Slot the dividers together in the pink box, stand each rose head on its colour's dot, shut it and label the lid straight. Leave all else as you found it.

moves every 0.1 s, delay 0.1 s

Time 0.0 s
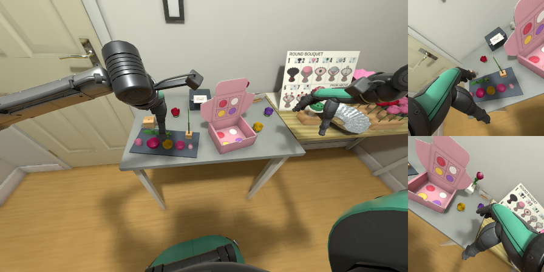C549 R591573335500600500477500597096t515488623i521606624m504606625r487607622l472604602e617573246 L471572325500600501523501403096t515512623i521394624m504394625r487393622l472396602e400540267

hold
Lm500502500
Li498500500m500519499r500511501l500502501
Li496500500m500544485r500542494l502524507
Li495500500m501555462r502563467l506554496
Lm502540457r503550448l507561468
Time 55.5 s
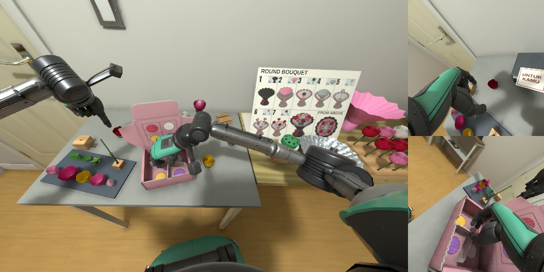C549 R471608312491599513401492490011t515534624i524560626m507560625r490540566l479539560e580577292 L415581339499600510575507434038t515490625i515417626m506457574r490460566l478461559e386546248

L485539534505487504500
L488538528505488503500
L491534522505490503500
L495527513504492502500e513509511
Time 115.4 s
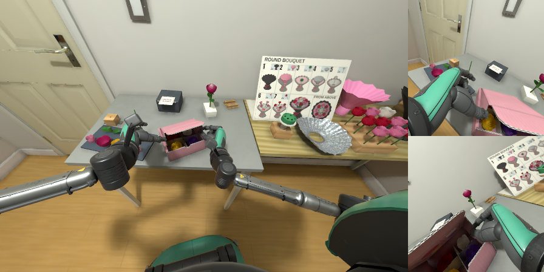C549 R503599345436536568566480573000t515539625i516556626m507544568r490541561l478540555e596588265 L458586331545565561576508435057t515503625i515404625m507457574r490460566l479461559e384553241

L501479512485513503500
L506478515485514503500
L511479518486514503500e509478523
L518483520486514503500
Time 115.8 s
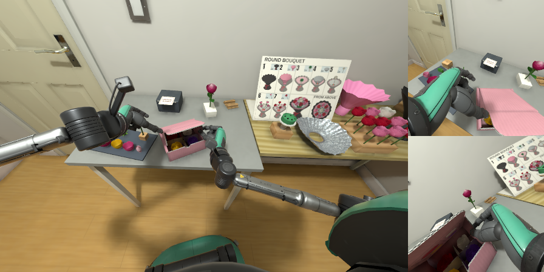C549 R503599345436536568566480573000t516539625i516556626m507544568r490541561l478540555e596588265 L460578336552577537562496422057t515503625i515404625m507457574r490460566l479461559e384544247

L524487521485513503500
L528493521485513503500
L531497521486513503500
L533502519486513503500
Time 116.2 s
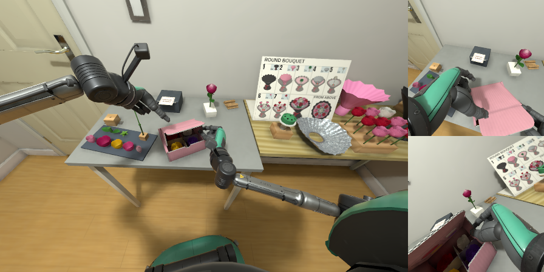C549 R503599345436536568566480573000t516539625i516556626m507544568r490541561l478540555e596588265 L468574342553584514549483415057t515503625i515404625m507457574r490460566l479461559e391540258

L536506516486513504500
L539511513486513504500e544494534
L539514511486512504500
L534515507487511503500
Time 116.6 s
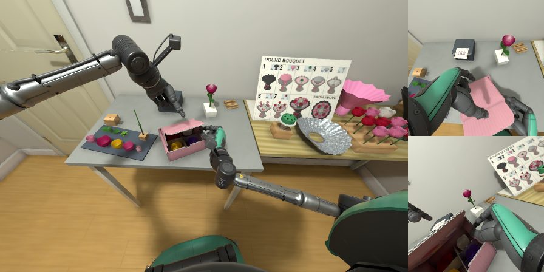C549 R503599345436536568566480573000t516539625i516556626m507544568r490541561l478540555e596588265 L482576348549586486534467412057t515503625i515404625m507457574r490460566l479461559e407538273

L526514503489509502500
L516510501493507502500
L509506500496504502500
L504503499498502501500
